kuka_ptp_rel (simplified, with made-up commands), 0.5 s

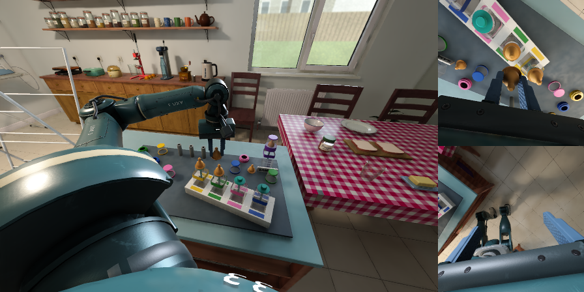R joints -17 141 43 87 -41 103 -149, 392 -276 476, 0 0 -100, 0 -100 0, 110. L joints 83 80 -73 118 -86 100 90, 368 365 207, 0 1 -100, -79 62 0, 27. Torso joints 390. Base. Head 46 36. Camera 90 63 534, 56 58 -59, 72 -69 0

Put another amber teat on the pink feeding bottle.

R: PTP_REL {A1 0.09, A2 -0.06, A3 -0.02, A4 0.30, A5 0.00, A6 -0.15, A7 0.15}
L: PTP_REL {A1 -0.27, A2 -13.55, A3 -3.76, A4 3.82, A5 -2.99, A6 -2.57, A7 30.46}
L: GRIP(23.8)
SET_torso({t1 1.1})
